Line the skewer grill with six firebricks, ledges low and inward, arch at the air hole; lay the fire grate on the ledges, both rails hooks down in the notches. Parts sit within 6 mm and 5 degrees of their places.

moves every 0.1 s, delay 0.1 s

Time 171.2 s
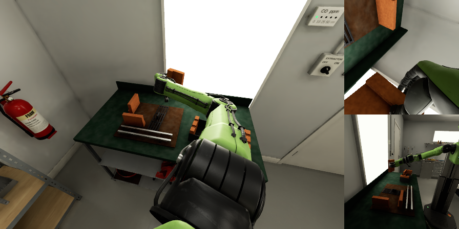C544 R493605435557525578418518554030t519522625i521568626m504565625r488562621e545588342 E440545

hold
hold
R500491498502498498500
R501483498504497496500
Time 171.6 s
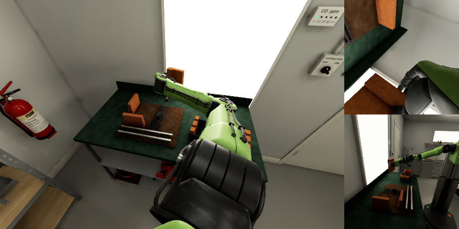C544 R494605435557525578418518554030t515522624i521568626m504566625r487564622e545588342 E440545

R501480498504497496500
R500484497503497497500
R499490498502498498500
hold
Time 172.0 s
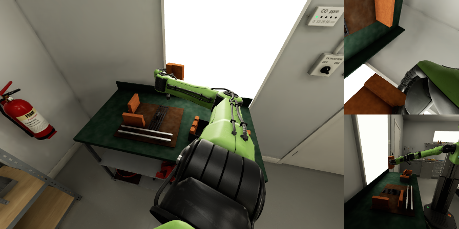C544 R493598434555517582417519552030t515522624i521568626m504566625r487564622e548581344 E440545

hold
hold
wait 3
R500498498
hold
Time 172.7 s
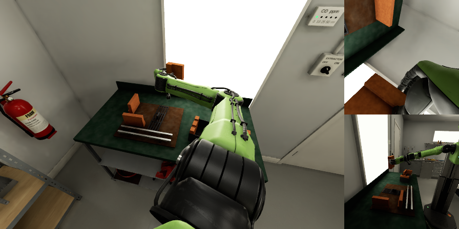C544 R494597435555517582417519552030t515522624i521568626m504566625r487564622e549580344 E440545

R500499498500500499500
R500499499
hold
R500500499
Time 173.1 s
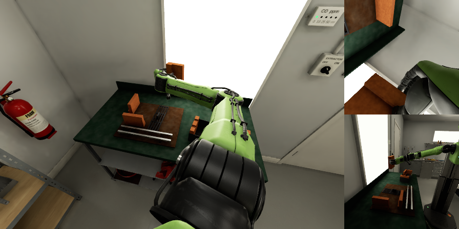C544 R494597434555517582417520552030t515522624i521568626m504566625r487564622e549580344 E440545

R500503499e501503500
R500507499e501508500
R500512499e500514500
R499517499e500518500
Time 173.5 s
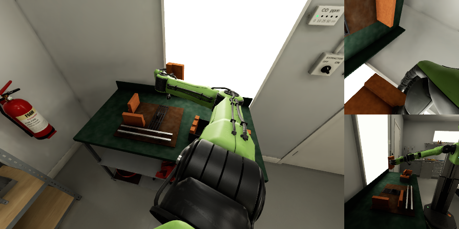C544 R494598434555517582417520552030t515522624i521568626m504566625r487564622e549580344 E440545

R499521499e500521500
R499524499e500523500
R500526499e500524499
R500524499e500523500
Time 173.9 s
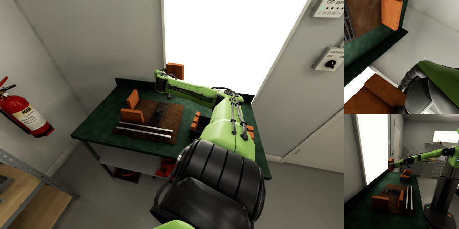C544 R494598434555517582416520551030t515522624i521568626m504566625r487564622e549580344 E440545

R499521499e500522500
R499521499e500522500
R499522499e500522500
R500522499e500522500
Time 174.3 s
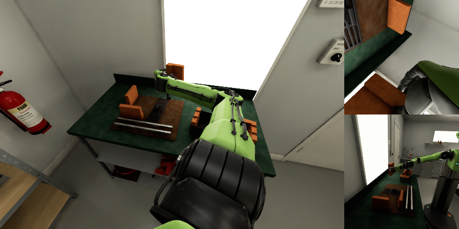C544 R494599434554518582416520551030t515522624i521568626m504566625r487564622e549580343 E440545

R500521499e500522500
R499521499e500522500
R499523499e500523500
R499523499e500523500
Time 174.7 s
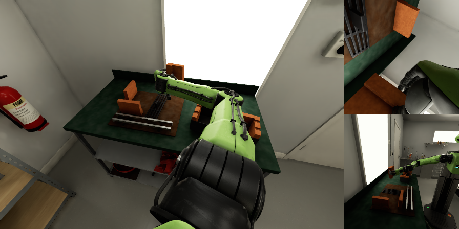C544 R494599434555518582416520551030t515522624i521568626m504566625r487564622e549580343 E440545

R500522499e500522500
R500521499e500522500
R499520499e500522500
R499521499e499523500
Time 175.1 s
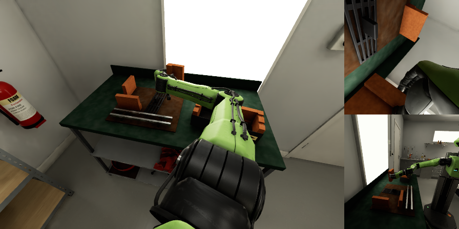C544 R494599434555518582416520551030t515522624i521568626m504566625r487564622e549582343 E440545

R499522499e500523500
R500522500e500522500
R500521500e500522500
R499521499e500522500
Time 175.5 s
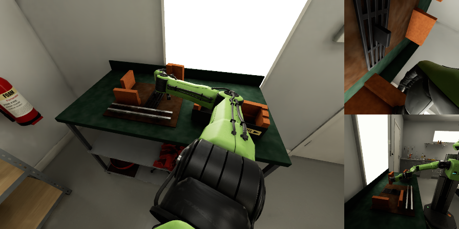C544 R494599434554518582416520551030t515522624i521568626m504566625r487564622e549580343 E440545

R499521499e500522500
R499520499e500521500
R500516499e500520501
R500510499e500514501
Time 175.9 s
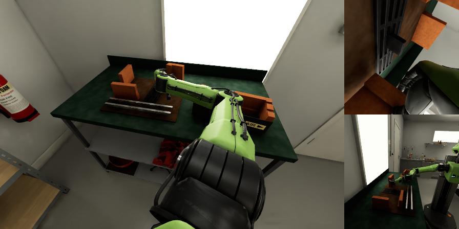C544 R494598434555517582416520551030t515522624i521568626m504566625r487564622e549580344 E440545

R500505499e500508500
hold
R500500499
hold
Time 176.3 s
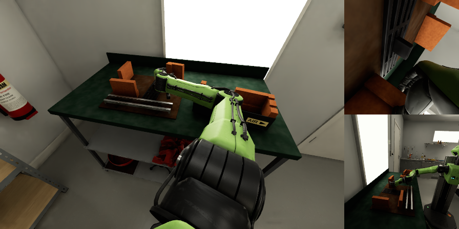C544 R494597434555517582417519552030t514522624i521568626m504566625r487564622e549580344 E440545

hold
R500500499500500500500t502516497i500492498m500494498r500498499
Rt500505499i500498499m500498499r500499500
R500500500t500499500i500501500m500501500r500501500
Rt498498500i500502500m500503500r500503500
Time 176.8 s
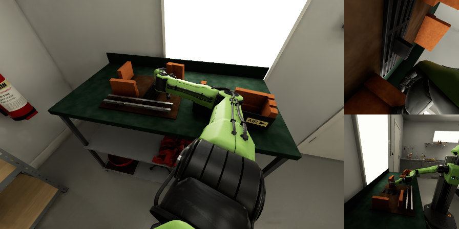C544 R494597434555517582417519552031t516521625i522568626m504566625r487564622e549580344 E440545

Rt498497500i500503500m500504500r500505500
Rt498497500i500505500m500506500r500506500
Rt499489499i500512499m500513500r501511500
Rt499488499m500512500r500511500
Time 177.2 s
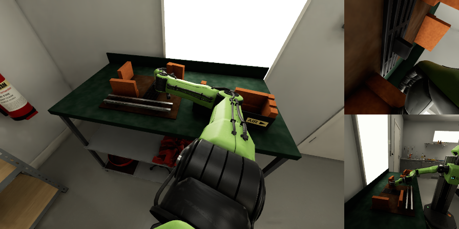C544 R494597434555517582417519552038t515518625i522572626m504571625r487569622e549580344 E440545

Rt500489499r500511500
Rt501499500
Rt501503500
Rt501505501
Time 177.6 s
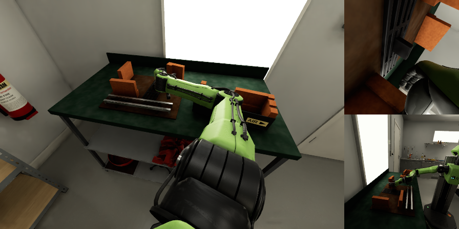C544 R494597434555517582417519552061t514507624i522583625m504582625r487582622e549580344 E440545

hold
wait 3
R500501500
hold
hold
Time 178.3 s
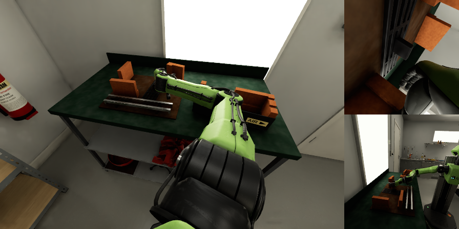C544 R494598434555517582417520552056t515511625i522583625m504583625r487582622e549580344 E440545

hold
Rt500499500i499501501
Rt500493501i499507502m500504501r500502500
Rt500485500i500512501m500512501r500509501
Rt500480499i500518499m500519501r500516500
Rt500483497m500519499r500519499
Ri500510498
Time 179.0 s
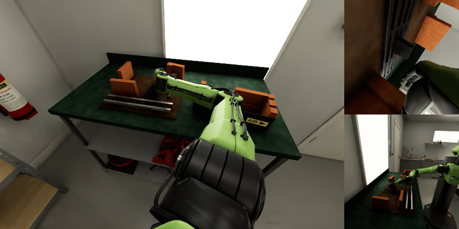C544 R494598434555517582417520552083t515497625i521596626m504594627r487592623e549580344 E440545

Rt500497499r500509499
hold
Rr500502500
hold
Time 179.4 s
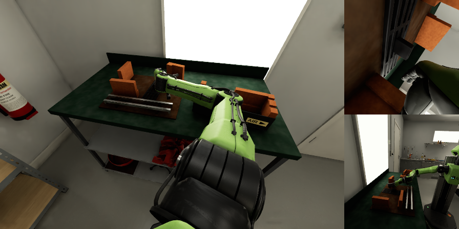C544 R494598434555517582417520552096t515488623i521604625m504606625r487607622e549580344 E440545

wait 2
R499496500
R499490500e500491500
R500483500e500482500
R501476500e501476500
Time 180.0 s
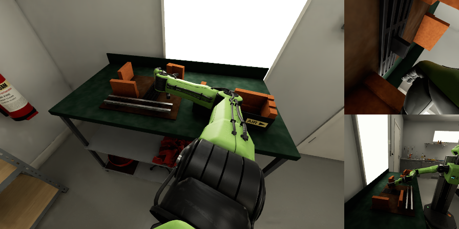C544 R493597434555517582417519552096t515488623i521604625m504606625r487607622e548582344 E440545

R501472499e500475501
R500473500e500476501
R500476500e500477500
R500477500e500477500
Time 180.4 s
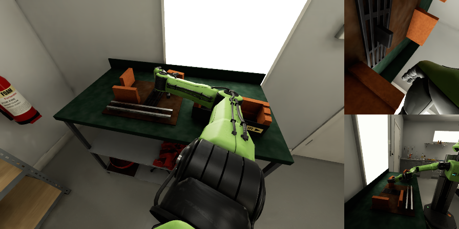C544 R493596435555517582417519552096t515488623i521604625m504606625r487607622e548581344 E440545

R500476499e500477500
R500477499e501477500
R500477500e501477500
R500478500e501478500
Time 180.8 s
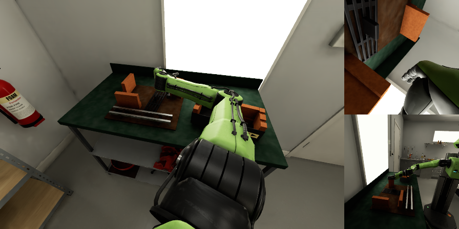C544 R493596434555517582417519552096t515488623i521604625m504606625r487607622e548581344 E440545

R500483500e501479499
R501491500e501487499
hold
hold
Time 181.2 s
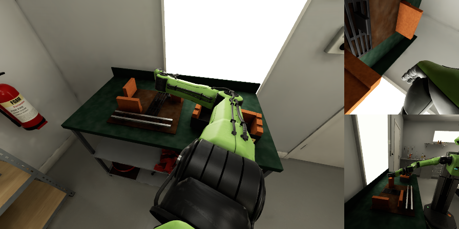C544 R494598435555517582417520552096t515488623i521604625m504606625r487607622e549581344 E440545

R499500500
hold
hold
hold
hold
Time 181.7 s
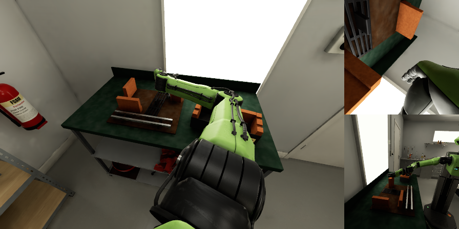C544 R494597435555517582417520552096t515488623i521604625m504606625r487607622e548581344 E440545

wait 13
B506500496
B518500487
B531499477
R498502502 B543499468
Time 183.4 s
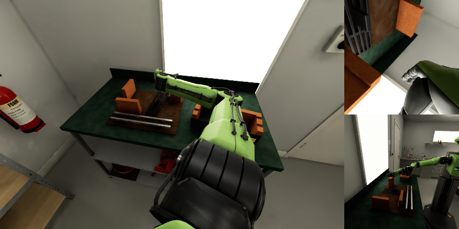C544 R493597435555517582417519552096t515488623i521604625m504606625r487607622e548581344 E440545

B552498462
B559498457
B562497455
B562497455
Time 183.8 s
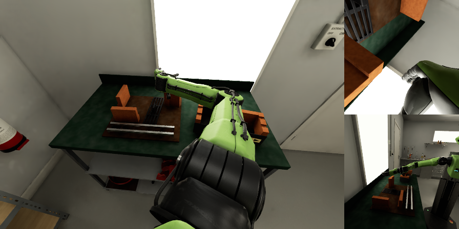C544 R494597435555517582417519552096t515488623i521604625m504606625r487607622e550580343 E440545

B559498457
B553498463
B544498468
B533499475
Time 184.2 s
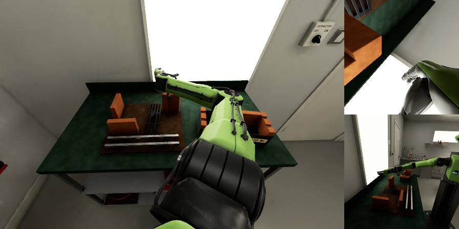C544 R494598435555517582417520552096t515488623i521604625m504606625r487607622e550580343 E440545

B521499486
R500499498
hold
hold
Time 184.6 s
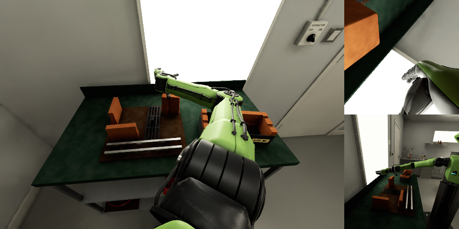C544 R494598434555517582417520552096t515488623i521604625m504606625r487607622e549580343 E440545

hold
R499500501
hold
hold
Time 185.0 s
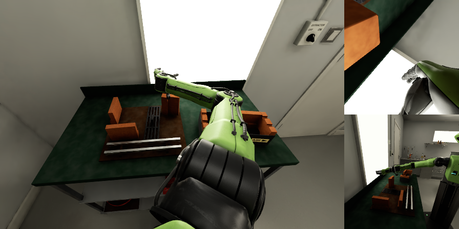C544 R494598435555517582417520552096t515488623i521604625m504606625r487607622e549581344 E440545

hold
hold
hold
hold
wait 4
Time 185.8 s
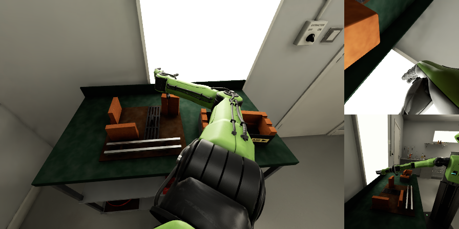C544 R494597435555517582417520552096t515488623i521604625m504606625r487607622e548581344 E440545

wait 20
R498500504501496500500t500511501i500493501m500493500r500493500
R496500509502492500500t500517501i500488501m500488500r500488500
R493500513503488499500t500515501m500488500r500488500
R490500516503484499500t500512500i500494498m500488500r500488500
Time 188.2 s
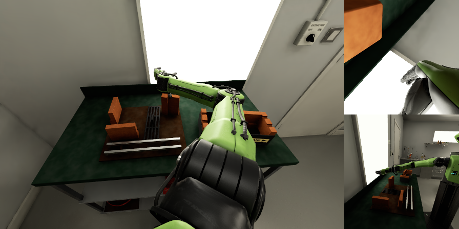C544 R492597437548515586413519545080t515501624i521594627m504597625r487598622e549579344 E440545

R489501515503482499500t500513500i500493499m500488500r500488500
R490500513502482499500t500513500i500490500m500488500r500488500
R491501510502482498500t500511500i500488500m500488500r500488500
R491500508502482498500t500502500i500489500m500489500r500489500
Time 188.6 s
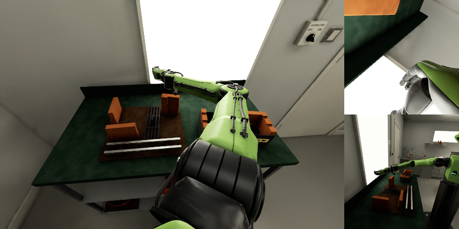C544 R487597444524511596404519522052t515516624i521584626m504582625r487583622e551574345 E440545

R492500506502482499500t500502500i500495500m500495500r500495500
R494500504501482499500t500502500i500495500m500497500r500497500
R496500500500482498500t500505499
R497500497500482498500t500501500
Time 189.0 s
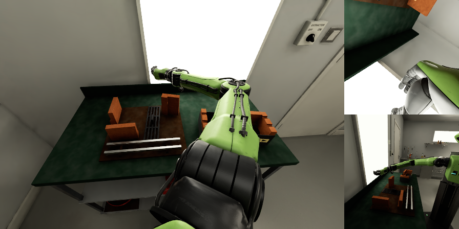C544 R483598447498509600402522496040t515519624i521575626m504574625r487575622e552571345 E440545

R498500495500482498500t500506499i500496499m500497499
R499500493500482498500t500499500i500499500m500499500
R501499490499482498500i500501500
R503499488498482498500
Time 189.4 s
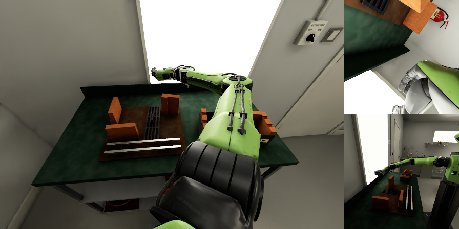C544 R481598444472509595408525470035t515523624i521572625m504573625r487574622e553566345 E440545

R505499486498482498500i500501500
R506499484498482498500
R508500482497482498500
R510499480497483498500
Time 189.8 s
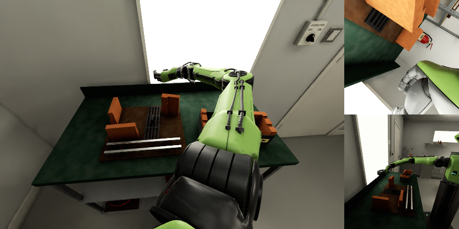C544 R483598437447513584420526446038t515521624i521573625m504573625r487574622e553562346 E440545

R512499478496483497500
R513498476496482497500
R515500475495482498500
R517499474495483498500
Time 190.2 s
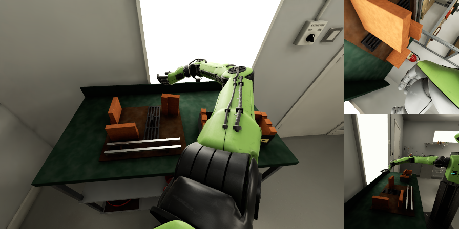C544 R488597427428520566438525425038t515521624i521573625m504573625r487574622e552559347 E440545

R520498473494483498500
R522499471493484497500
R525499470492484497500
R526499470492485497500
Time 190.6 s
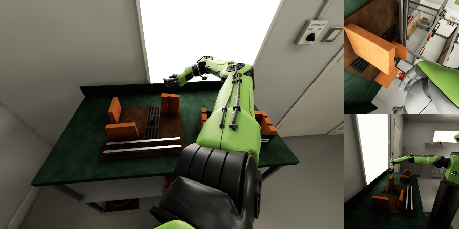C544 R496597415415528545459519411038t515521624i521573625m504573625r487574622e551557347 E440545

R525499473493487498500
R522498477493489498500
R516498483494492498500
R511499489496495499500
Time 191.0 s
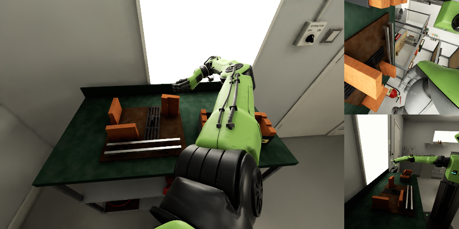C544 R506598403410535525477510403038t515521624i521573625m504573625r487574622e551557347 E440545

R505500494498497500500
R502500498
hold
hold
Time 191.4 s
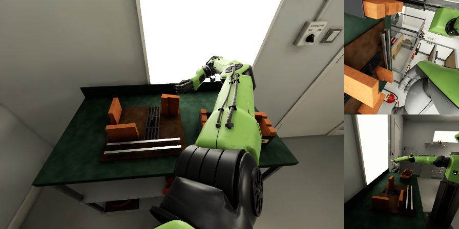C544 R509598401409536521480508402038t515521624i521573625m504573625r487574622e552557347 E440545

R499500500e499502500
R499504500e499505500
R500509500e499510500
R500516500e500516500
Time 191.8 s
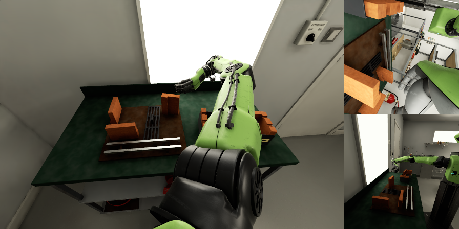C544 R509597401409536521480508402038t515521624i521573625m504573625r487574622e551557347 E440545

R500522500e500521500
R500527500e501523500
R500526500e500523500
R500523500e500522500
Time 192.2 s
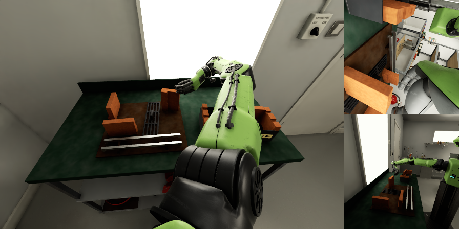C544 R509599401409536522480508402038t515521624i521573625m504573625r487574622e552556347 E440545

R500522500e500522500
R500521501e500521500
R500521501e500521500
R499522500e500521500
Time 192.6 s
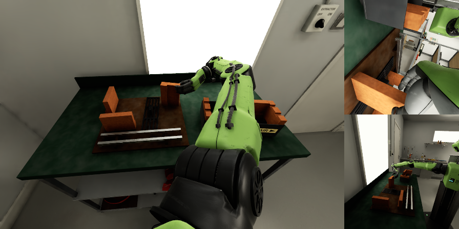C544 R509598401409536522480508402038t515521624i521573625m504573625r487574622e552556347 E440545

R499522500e500522500
R500522500e500522500
R500519500e499521500
R500514500e499517501
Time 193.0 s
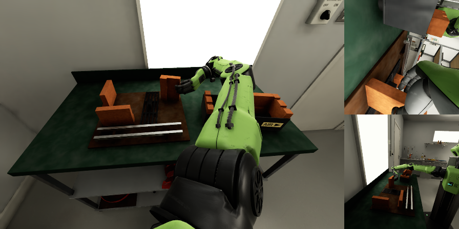C544 R509598401409536521480508402038t515521624i521573625m504573625r487574622e552556347 E440545

R500507500e499509501
hold
hold
hold
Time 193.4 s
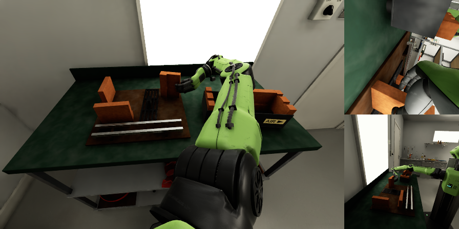C544 R509597401409536521480508402038t515521624i521573625m504573625r487574622e551557347 E440545

hold
Rt500504500i500495500m500495500r500495500
hold
Ri500495500m500495500r500495500
Rt500503500i500495500m500495500r500495500
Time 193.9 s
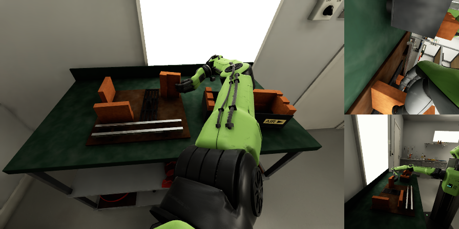C544 R509597401409536521480507402030t515524624i521569625m504569625r487570622e551557347 E440545

Rt500503500i500495500m500495500r500495500
Ri500499500m500495500r500495500
Rt500503500i500501500m500495500r500495500
Rt500501500i500498500m500499500r500494500
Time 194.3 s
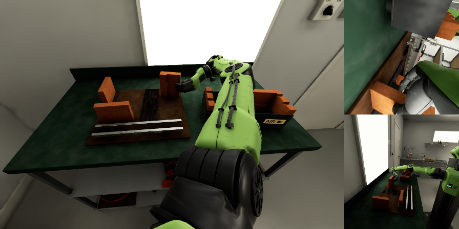C544 R509597401409536521480507402024t515526624i521565625m504564626r487565622e551557347 E440545

Rt501514497i500490498m500496498
Rt502527491i499484495m501493496r500496498
Rt503533487i499483494m501491496r501494498
hold
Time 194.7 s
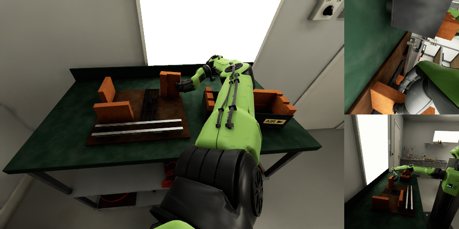C544 R509597401409536521480508402020t516528624i521563625m504562625r487561622e551557347 E440545

Rt503532487i500481493m500490496r501495498
Rr500494498
R500500500
hold
